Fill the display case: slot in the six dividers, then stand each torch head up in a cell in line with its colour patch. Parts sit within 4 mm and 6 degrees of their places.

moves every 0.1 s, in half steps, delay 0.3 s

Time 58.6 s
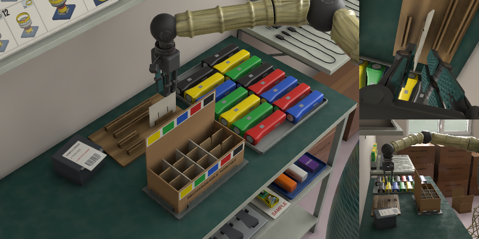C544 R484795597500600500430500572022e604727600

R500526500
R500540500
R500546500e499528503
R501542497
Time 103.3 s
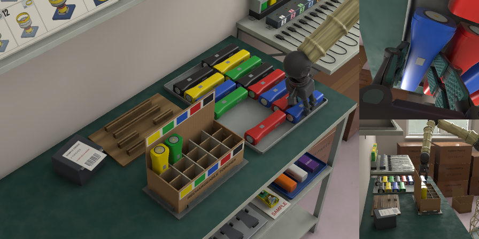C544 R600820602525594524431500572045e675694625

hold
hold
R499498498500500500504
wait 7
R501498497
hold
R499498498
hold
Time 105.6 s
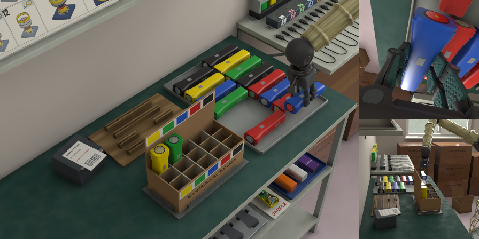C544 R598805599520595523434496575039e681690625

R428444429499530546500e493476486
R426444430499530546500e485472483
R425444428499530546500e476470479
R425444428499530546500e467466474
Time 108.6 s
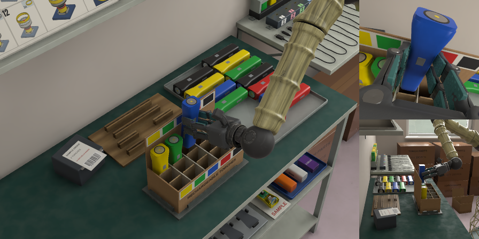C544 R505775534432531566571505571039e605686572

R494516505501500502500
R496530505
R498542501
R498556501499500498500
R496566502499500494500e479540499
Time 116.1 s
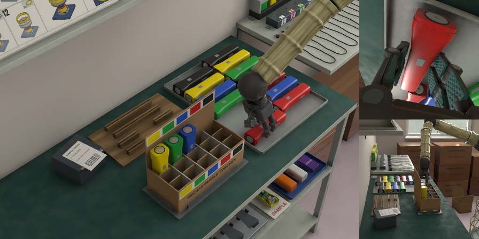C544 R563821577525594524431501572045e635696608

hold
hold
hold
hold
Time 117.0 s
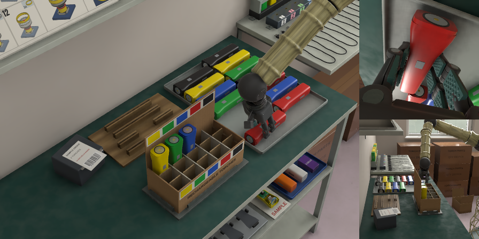C544 R564821577525594524431500573039e635696608

R477406478501518524500e546458506
R466416468500526536500e545460504
R460424462499528541500e541462501
R459428460500530543500e538464499
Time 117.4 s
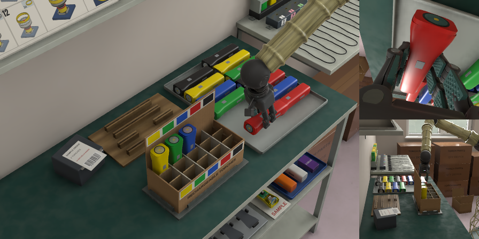C544 R562806575520595523434496575040e640690609

R460430462501530545500e534466496
R460434462501530545500e528466493
R459440465498530544500
R458448467498530544500
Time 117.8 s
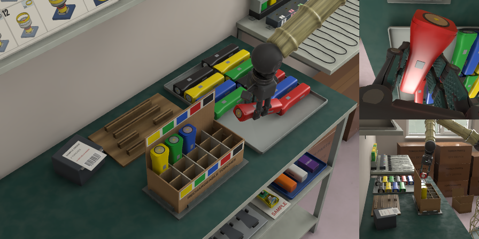C544 R553790567494598521456479587040e649682609

R458460470500530543500e498476483
R456468471501532545500e486482482
R455480474501532545500e477490481
R455488478501530545500e467498479
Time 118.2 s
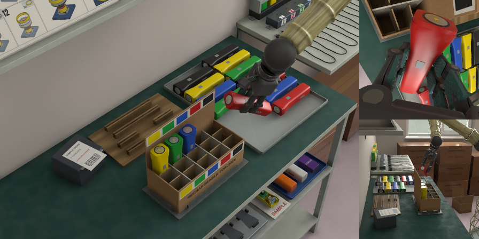C544 R545777560468592524486470594040e653675607

R454496481500530543500e456508480
R454500481500530543500e444516479
R454504481501530545500e437524478
R454504481501532545500
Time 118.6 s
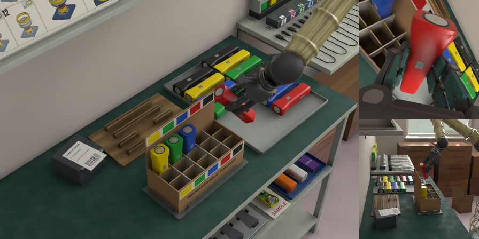C544 R535773555446577534518471594040e649672603

R455504483501532545500
R457504482501530545500
R456502480501530545500
R458502484501530542500
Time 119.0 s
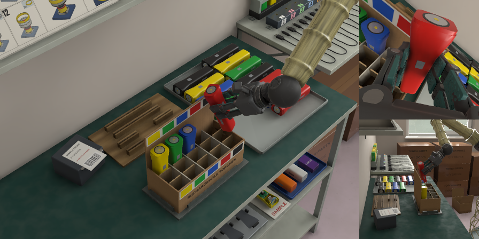C544 R525774550434558547547483587040e636676597

R469502487501524533500
R479502490502514521500
R491500496501506511500
Re496510500
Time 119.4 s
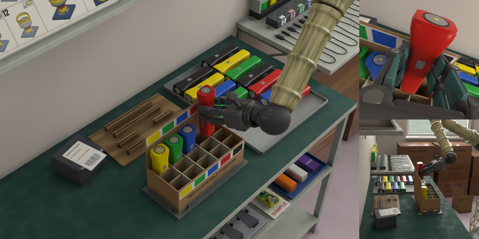C544 R516774547431536562567501574040e620683588

hold
hold
R502498499
hold
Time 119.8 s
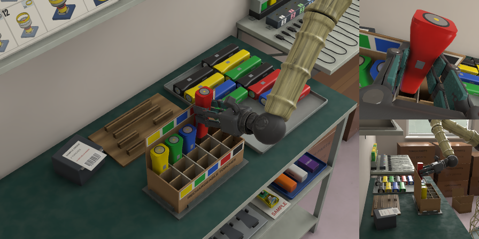C544 R514774546431531565570506571040e614686585

hold
R503498501
hold
hold
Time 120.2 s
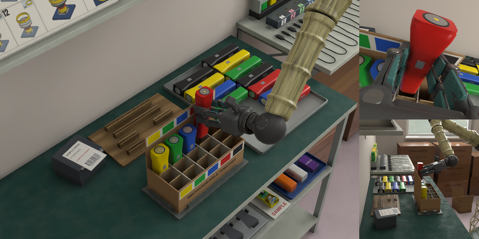C544 R514774546431531565570506571040e614686585

hold
R496508502
R495516503501502502500
R496530502
R500540500
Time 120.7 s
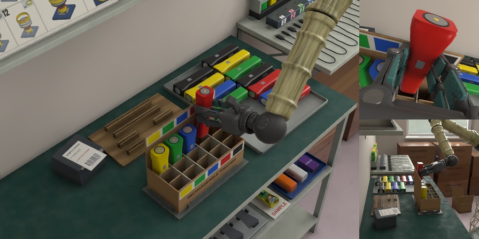C544 R514774546431531565570506571040e615686585

R500546500499498498500
R498546501497498495500
R496548497499500494500
R495546494504500494500e474530489
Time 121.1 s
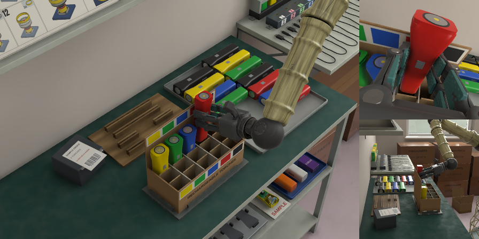C544 R514780546431531566570506571040e612690584

R496544493506500495500
R498538496504500495500
R499524498
hold
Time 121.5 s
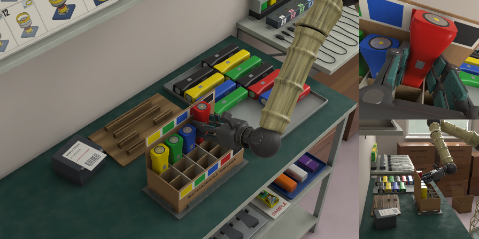C544 R513791546432533566570503571040e608695583

hold
hold
hold
hold
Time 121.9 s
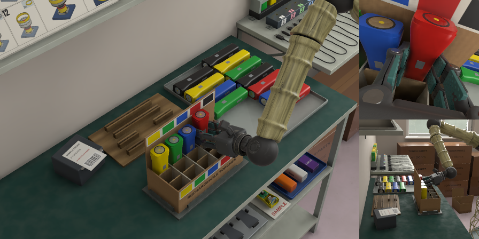C544 R512796546433533566570500571040e605699581

R499498498
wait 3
R500500500502500499510
R500500500502500499505
hold
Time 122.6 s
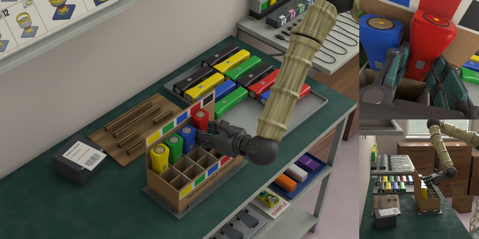C544 R512796546433534566570500571040e605698581

hold
hold
hold
R499500498500500500506
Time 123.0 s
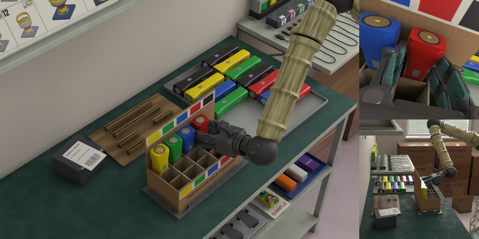C544 R512796546433533566570499571048e604698581

hold
hold
hold
hold
hold
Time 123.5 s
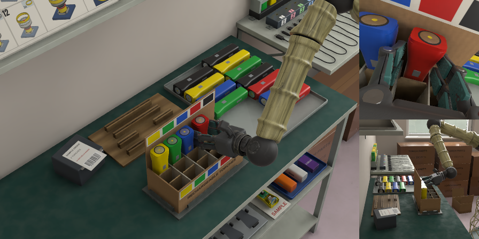C544 R512796546433533566570499571054e604698580

hold
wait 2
R505484497
R509468495
R512452492
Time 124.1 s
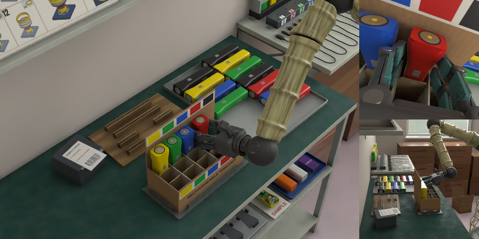C544 R512796546433533566570499571054e604698581

R515446490
R514442488e523468506
R516444487
R524444490499498498500
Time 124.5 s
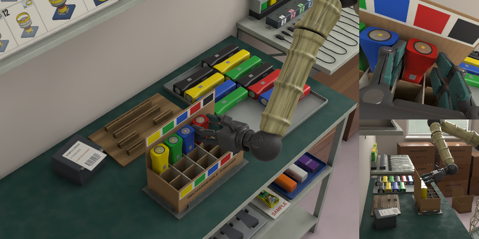C544 R514789544433533566570500571054e607694581

R539450493501494493500
R565460514501486479500
R582474537500480469500e605458572
R584484554498474461500
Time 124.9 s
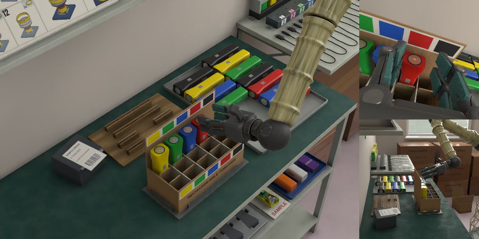C544 R519777542432534565569499572054e612686582

R574496561498470456500
R552506566499470454500
R530514572499470454500
R505522580499470455500e577504544
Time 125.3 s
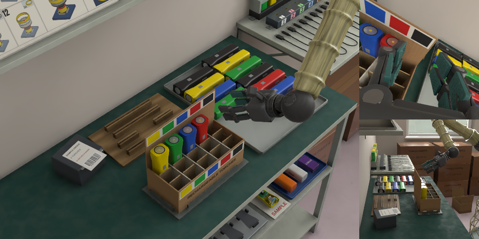C544 R533772549433548556557486581054e633677596

R487532588498468456490
R468540591498470456500
R455542593500470457500e487512502
R452542590500470457500e470524502
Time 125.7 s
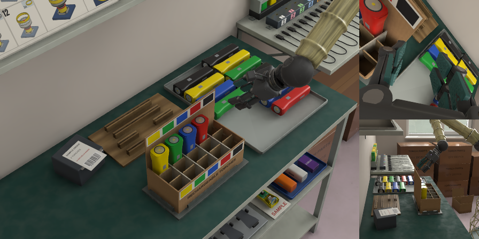C544 R540776567443572540526470592054e654675608

R454544594500470457500e458536501
R451546597500470457500e445546499
R451546597500470457500e433556496
R450546595500470457500e423562490
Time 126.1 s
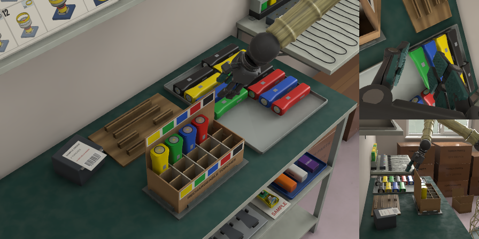C544 R530785587462588528495467594044e653679610

R451546597500468457500e414568481
R452546594500468457500e407576472
R454544594501470459500e399582462
R458540585501474463500e402582454
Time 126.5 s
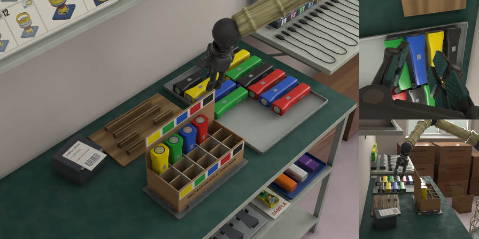C544 R520795608487597522464475590044e639691609

R462534574501476468500e407582447
R467530567502478470500e408590439
R474524554503482476500e424584445
R480518540504486482500
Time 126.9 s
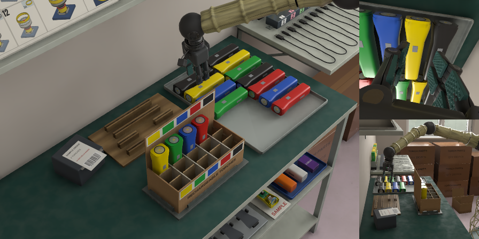C544 R511803626509598520443489581044e619708601

R490508521504492491500
hold
hold
hold
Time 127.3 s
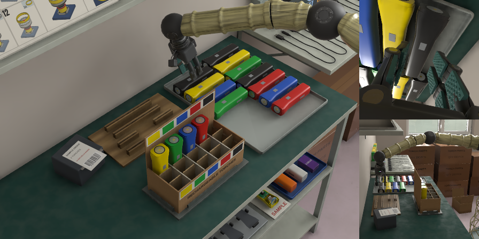C544 R504809638525594522431501572044e602727589

R501512497
R503528496
R504538498
R502540499
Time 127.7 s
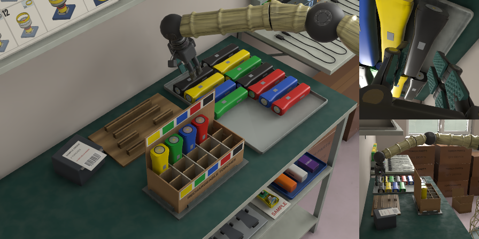C544 R504809639525594524431500572044e601728588

R499538498
R499532498
R501516497
hold
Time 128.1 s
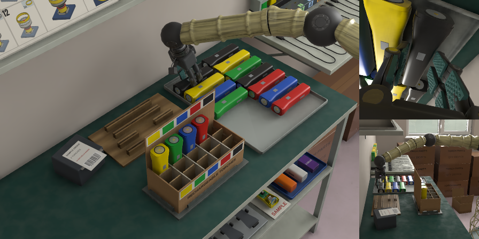C544 R505818638525594524431500572044e601731588

hold
hold
R500500500500500500488
hold
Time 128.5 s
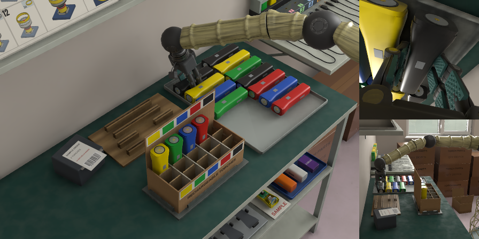C544 R505821638525594524431500572044e600734587

hold
hold
hold
R499498498500500500504
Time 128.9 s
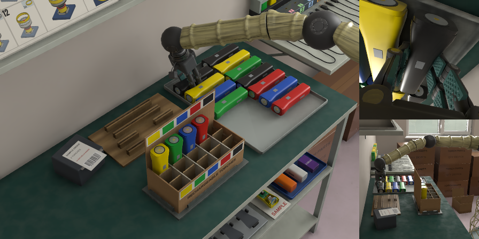C544 R505821638525594524431500572039e600734587

hold
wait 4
R502482499
R501462497
R504432491500504504500e521448519
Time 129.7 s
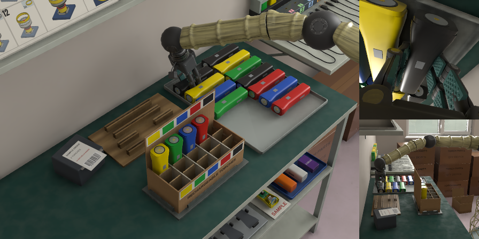C544 R505821638525594524431500572040e600734587

R513416482500508509500e542422534
R526424468499512516500e569406552
R535446455499518525500
R540458446498522530500
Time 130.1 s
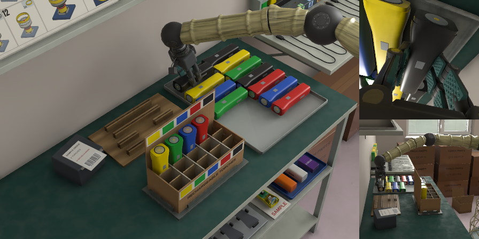C544 R505814638524594524431499573040e602728589

R547456438498526535500
R556450429498528539500e617418557
R559446422497530542500e623428551
R561448421497530542500e618436541
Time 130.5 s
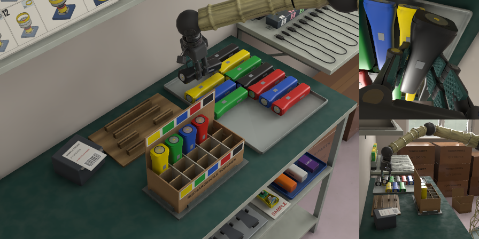C544 R512801629510597522442488580040e619708601

R558448421498532544500e610442531
R558448421498532544500e604448523
R561448421497530542500e596456516
R559448422497530542500e585464512
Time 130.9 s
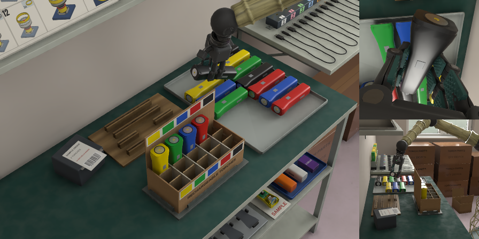C544 R524791614484596522466474590040e644691612

R555450422498532544500e573476512
R548454423498532544500e555488510
R534464426500530543500e526500507
R517472428500530543500e494504501
